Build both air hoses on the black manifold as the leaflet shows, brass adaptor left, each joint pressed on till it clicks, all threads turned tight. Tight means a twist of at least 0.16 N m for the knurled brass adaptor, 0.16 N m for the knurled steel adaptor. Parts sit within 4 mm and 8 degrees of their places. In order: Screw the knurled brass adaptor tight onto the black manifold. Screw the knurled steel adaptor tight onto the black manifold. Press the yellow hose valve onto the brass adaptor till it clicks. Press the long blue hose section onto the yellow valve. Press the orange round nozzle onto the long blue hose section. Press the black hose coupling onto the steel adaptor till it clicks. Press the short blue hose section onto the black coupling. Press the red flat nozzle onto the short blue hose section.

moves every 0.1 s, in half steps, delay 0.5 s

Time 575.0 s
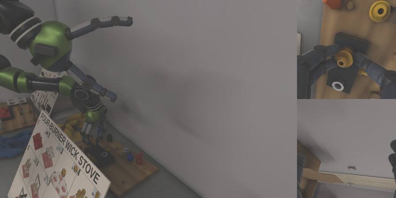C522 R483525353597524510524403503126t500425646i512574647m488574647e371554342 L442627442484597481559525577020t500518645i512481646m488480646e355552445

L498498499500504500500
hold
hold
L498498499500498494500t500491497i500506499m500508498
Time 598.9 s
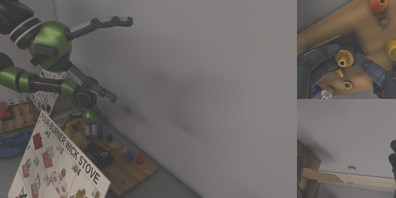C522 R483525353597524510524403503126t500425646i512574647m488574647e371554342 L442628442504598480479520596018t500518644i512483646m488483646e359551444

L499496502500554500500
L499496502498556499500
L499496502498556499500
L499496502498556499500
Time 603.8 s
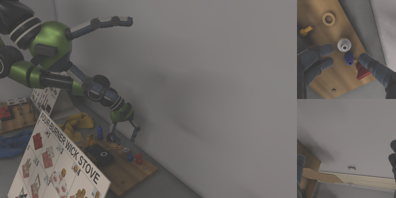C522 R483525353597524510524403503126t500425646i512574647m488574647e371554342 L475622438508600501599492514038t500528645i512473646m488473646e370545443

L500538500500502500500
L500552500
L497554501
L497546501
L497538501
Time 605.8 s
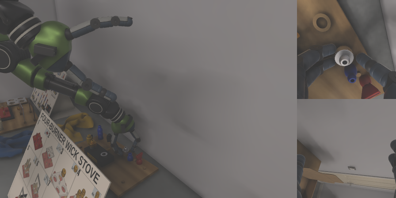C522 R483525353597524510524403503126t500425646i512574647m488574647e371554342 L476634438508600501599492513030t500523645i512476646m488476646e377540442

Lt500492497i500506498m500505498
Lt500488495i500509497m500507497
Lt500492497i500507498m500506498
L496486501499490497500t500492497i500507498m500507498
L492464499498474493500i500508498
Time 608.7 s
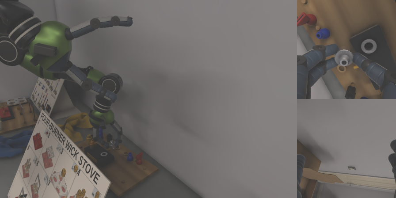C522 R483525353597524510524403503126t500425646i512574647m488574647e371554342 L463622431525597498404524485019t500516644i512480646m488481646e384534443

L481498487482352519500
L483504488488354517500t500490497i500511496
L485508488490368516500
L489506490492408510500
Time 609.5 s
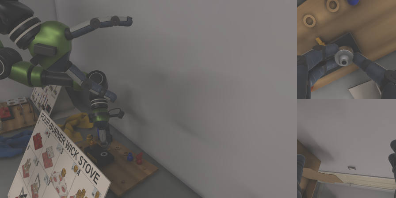C522 R483525353597524510524403503126t500425646i512574647m488574647e371554342 L457621427506600499524497403019t500517645i512480646m488481646e365548447

hold
L496506499501500498500
L494512498
L494518498
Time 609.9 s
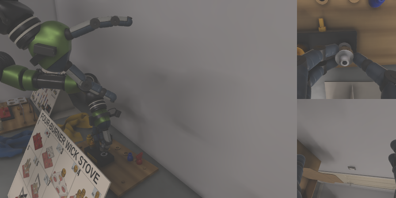C522 R483525353597524510524403503126t500425646i512574647m488574647e371554342 L456622426502600497560496420019t500517645i512480646m488481646e359551446

L496516499
L497514501
L497510501500502500500
L497506501500512500500
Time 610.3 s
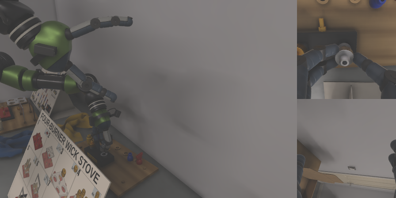C522 R483525353597524510524403503126t500425646i512574647m488574647e371554342 L456623426502600497561496421019t500517645i512480646m488481646e359551446

L496502501500526500500
L496502501500556500500
L494502500500586500500
L494502500500610500500
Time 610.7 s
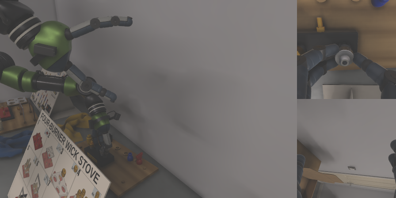C522 R483525353597524510524403503126t500425646i512574647m488574647e371554342 L456625426503600497561496421019t500517645i512480646m488481646e359551446

L494500500500620500500
L493500502499624502500
L495500502499620502500
L495500502499590502500
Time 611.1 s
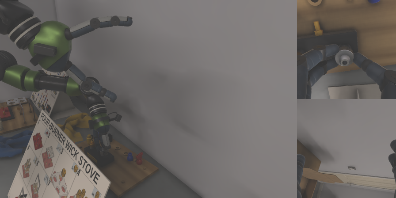C522 R483525353597524510524403503126t500425646i512574647m488574647e371554342 L456626426502600497547496412019t500517645i512480646m488482646e361550446

L496500501499554502500
hold
L496500501
hold
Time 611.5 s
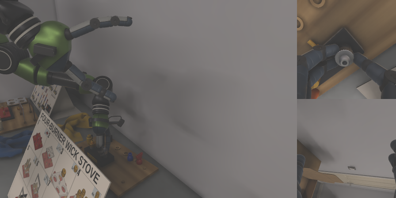C522 R483525353597524510524403503126t500425646i512574647m488574647e371554342 L455626426500600497488497401019t500517645i512481646m488482646e374542447

hold
L497498501
hold
hold
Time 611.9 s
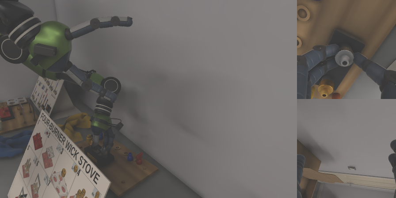C522 R483525353597524510524403503126t500425646i512574647m488574647e371554342 L455626426499600497458496409019t500517645i512481646m488482646e385533446

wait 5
Li500509497m500508497
L496500501499498496500t500495499i500504499m500504499
L494500500498494493500t500501500i500499500m500499500
L496500501500482494500t500502500i500498500m500498500
L496500501502464501500t500503500i500497500m500497500
L498500499504428506500t500504500i500497500m500496500
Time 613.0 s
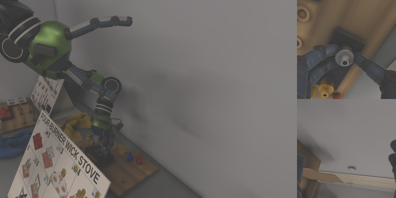C522 R483525353597524510524403503126t500425646i512574647m488574647e371554342 L455626426498600497458496410019t500517645i512481646m488482646e386532446

L503498499509396512500t500506500i500495500m500495500
L503498499510372514500i500497500m500497500
L503496499512360515500i500499500
L501498498515356512500t500502500
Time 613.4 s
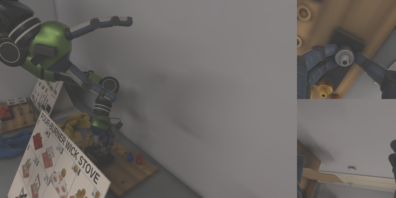C522 R483525353597524510524403503126t500425646i512574647m488574647e371554342 L455626426501600497462497408023t500519645i512479646m488480646e383535446

L503498499519354511500
L503498497523356508500
L505496498524362504500m500499500
L505496498519396501500
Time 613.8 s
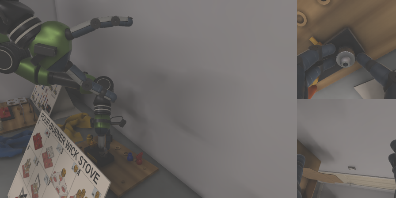C522 R483525353597524510524403503126t500425646i512574647m488574647e371554342 L456626426495600501513501401033t500525645i512475646m488476646e375542446

L505496498
hold
L500498500503490499500
hold
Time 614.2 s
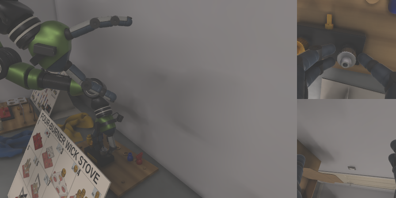C522 R483525353597524510524403503126t500425646i512574647m488574647e371554342 L456627427485599504577514438034t500526645i512475646m488476646e367547444

hold
hold
L496498501499502502500t500497500i500502500m500503500
L496498501499504502500t500495500i500504500m500504500
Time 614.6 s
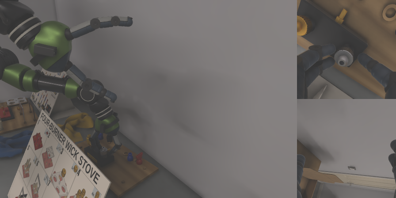C522 R483525353597524510524403503126t500425646i512574647m488574647e371554342 L457626426484599505594517470034t500526645i512475646m488475646e366547441

L495498502499508502500
L496498501499514502500t500495500i500504500m500504500
L496498501500530500500t500495500i500504500m500504500
L496498499500552500500t500495500m500504500
L494498498500586500500t500501500i500504500m500499500
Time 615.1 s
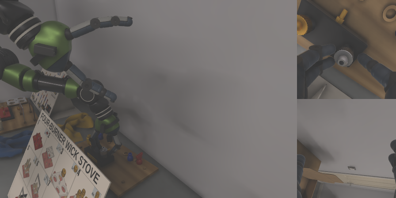C522 R483525353597524510524403503126t500425646i512574647m488574647e371554342 L457626426484598506594517470032t500525645i512476646m488476646e366547441

L494500498500618500500t500496498i500502499m500502499
L492500497497642501500t500491496i500505498m500505498
L493500495497652501500t500486495i500507497m500508497
L491498497496658501500m500507498
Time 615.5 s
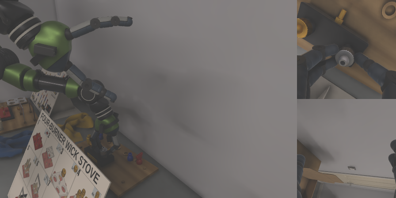C522 R483525353597524510524403503126t500425646i512574647m488574647e371554342 L456626426483598507591518462023t500520646i512480646m488480646e366547441

L488498498496658501500t500488496
L487498500496660501500m500507498
L489498502497660501500
L490496505497660501500
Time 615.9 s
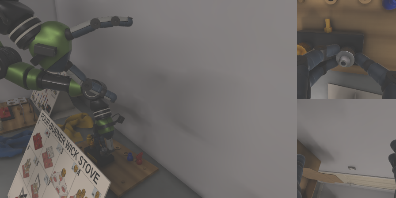C522 R483525353597524510524403503126t500425646i512574647m488574647e371554342 L456626426490598516553519418021t500520645i512482646m488481646e368546442

L490496505499658504500
L491496507499658504500
L491496507501658504500
L493498508499658502500
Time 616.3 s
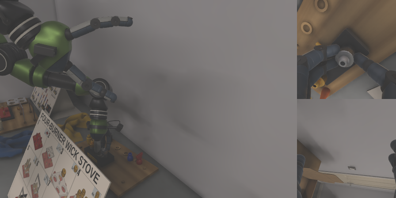C522 R483525353597524510524403503126t500425646i512574647m488574647e371554342 L456626426505598518475518405020t500519645i512482645m488481646e374542442

L495496509499658502500
L497496509499658502500
L498496510501658503500
L499498508502658501500
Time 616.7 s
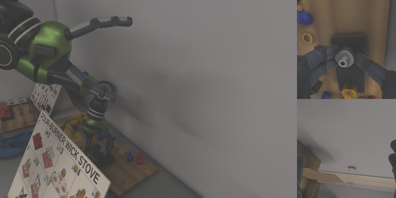C522 R483525353597524510524403503126t500425646i512574647m488574647e371554342 L455626426515598510418518446020t500519645i512482645m488481646e381537440

L501496509502660501500
L502498507502660501500
L502496505502660501500
L505498504502658501500
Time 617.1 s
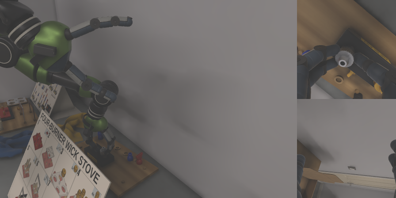C522 R483525353597524510524403503126t500425646i512574647m488574647e371554342 L455627427517598493408518535020t500519645i512482645m488481646e383534438

L504498501501658498500
L504498501501658498500
L504498499501652498500
L502496501501612498500
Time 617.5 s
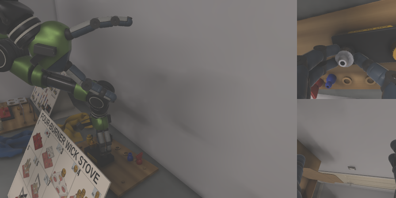C522 R483525353597524510524403503126t500425646i512574647m488574647e371554342 L455627427506598483464518592020t500518645i512482645m488481646e379537436

L502496501501566498500
L499496502
L499496502501510498500
hold
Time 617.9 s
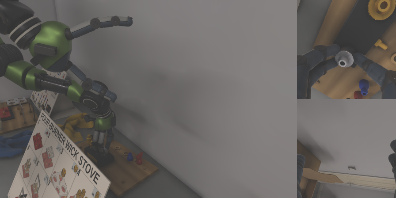C522 R483525353597524510524403503126t500425646i512574647m488574647e371554342 L456627427491598484544519588020t500518645i512482645m488481646e373543437

Lt500490497m500509497
L497496501t500493498i500506499m500507498
L497496501499498496500t500498499i500502499m500502499
L496496501499494491500t500501500i500499500m500499500
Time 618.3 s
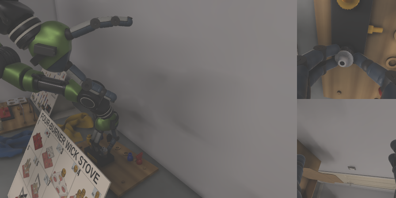C522 R483525353597524510524403503126t500425646i512574647m488574647e371554342 L456627427486598489574518565020t500518645i512481646m488481646e369545438

L495498502500480487500t500502500i500498500m500498500
L493498502502462490500t500503500i500497500m500497500
L493500502505424493500t500504500i500497500m500497500
L493500502505388498500
L493498502506360502500t500504500
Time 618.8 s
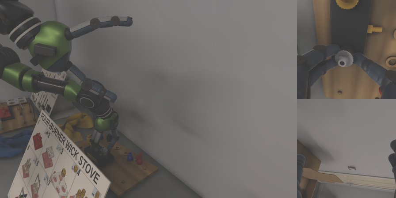C522 R483525353597524510524403503126t500425646i512574647m488574647e371554342 L456626427486598489575518564020t500518645i512481646m488481646e368545438

L493498502505348504500i500499500
L493496502503342503500i500499500m500499500
L491496501501340504500t500502500i500499500
L490496503497340503500
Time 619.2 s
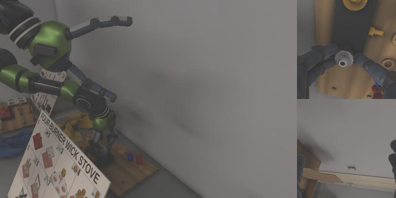C522 R483525353597524510524403503126t500425646i512574647m488574647e371554342 L456626427494599488563513576027t500521645i512478646m488477646e366547438

L489496502492340504500i500499500
L489496500488340504500
L491496501484340503500
L492496499483340506500
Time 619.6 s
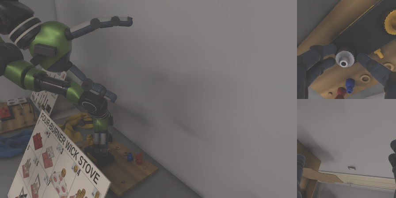C522 R483525353597524510524403503126t500425646i512574647m488574647e371554342 L456627427503599487494513599032t500525645i512476646m488476646e375540435

L494496498481340510500
L497496497481340517500
L499496497484340522500
L499496497487340525500
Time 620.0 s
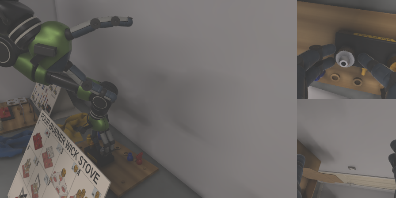C522 R483525353597524510524403503126t500425646i512574647m488574647e371554342 L455627427512599490422515560034t500526645i512475646m488475646e385533436

L501496496491340524500
L501498496494340523500
L501498496498340523500
L501498498503338520500
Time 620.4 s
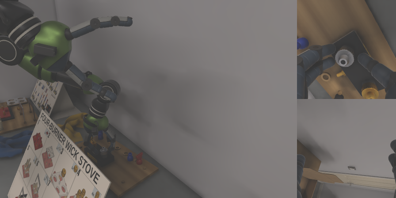C522 R483525353597524510524403503126t500425646i512574647m488574647e371554342 L455627427515599494403514481034t500526645i512475646m488475646e385533441

L503496499506338519500
L503498497512338515500
L503498497517340512500
L503498497522346510500
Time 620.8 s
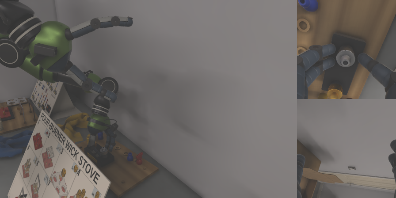C522 R483525353597524510524403503126t500425646i512574647m488574647e371554342 L455626426506600499449502414034t500526645i512475646m488475646e381537445

L505496498523354508500
L505496498520386503500
L507496498513428500500
hold
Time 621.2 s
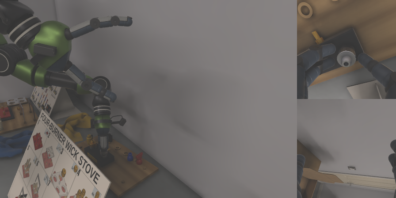C522 R483525353597524510524403503126t500425646i512574647m488574647e371554342 L456626427494600503531505405034t500526645i512475646m488475646e371544445

hold
hold
hold
hold
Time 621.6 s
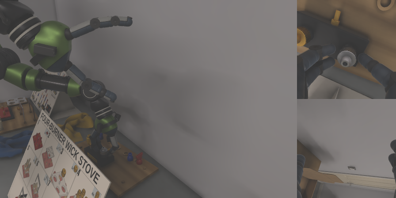C522 R483525353597524510524403503126t500425646i512574647m488574647e371554342 L456626427483598505587517455034t500526645i512475646m488475646e366547442

L496498501501502498500t500499500i500501500m500501500
Lt500496500i500504500m500504500
L497500501501508498500
L497500501501514498500t500496500i500504500m500504500
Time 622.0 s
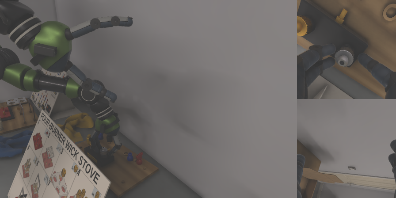C522 R483525353597524510524403503126t500425646i512574647m488574647e371554342 L457626426483598505593518469034t500526645i512475646m488475646e366547441

L497500501500532500500t500496500i500504500m500504500
L496498499500552500500t500496500i500504500m500504500
L494498498500586500500t500496500i500504500m500499500
L494498498500618500500t500501500i500504500
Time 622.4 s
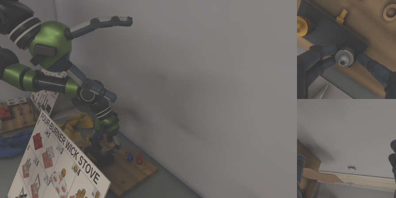C522 R483525353597524510524403503126t500425646i512574647m488574647e371554342 L457626426483598506593517468030t500524645i512477646m488477646e366547441

L492498497500640500500t500498499i500501499m500502499
L491498495499652502500t500493497i500504498m500506498
L491498495497656501500t500487496i500507498m500510498
L491498497497658501500i500508498m500508498
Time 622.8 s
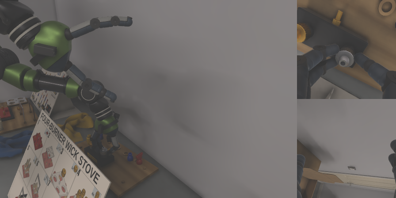C522 R483525353597524510524403503126t500425646i512574647m488574647e371554342 L456626426484598508588518456023t500521645i512480646m488480646e366547441

L490498498497658501500
L489498500497658501500i500508497
L490498503497658503500
L490498505499658504500
